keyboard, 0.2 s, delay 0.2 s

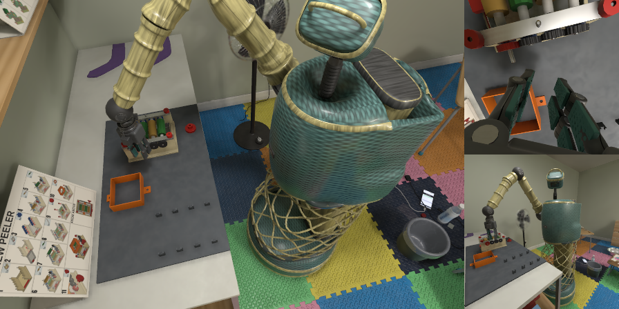R -400 857 654, 1 100 0, 96 -1 -28, 33. Base. Camera 1012, -3 81 59, 100 4 0

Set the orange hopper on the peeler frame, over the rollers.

> a7 f19 s35 q9
